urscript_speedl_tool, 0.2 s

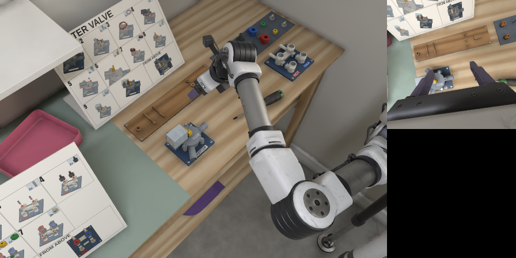R 28 746 632, -33 88 34, 72 0 69, 85. Base. Camera 931, 0 84 55, 100 0 0

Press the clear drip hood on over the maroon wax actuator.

halt
